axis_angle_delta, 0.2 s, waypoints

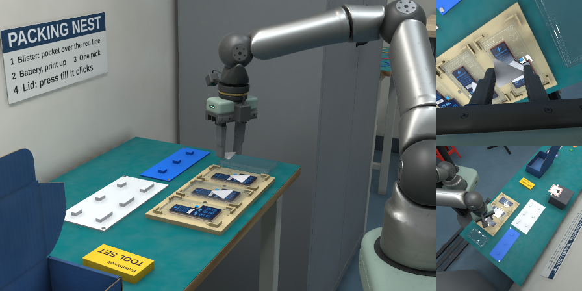R 418 -230 77, 5 4 -100, -71 -70 -6, 39. Camera 319 985 527, 9 -94 -34, -99 -10 1

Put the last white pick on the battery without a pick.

position: 1.0 5.2 -0.2; rotation: 0.41 0.06 -0.91 1.4; gripper: 3.4
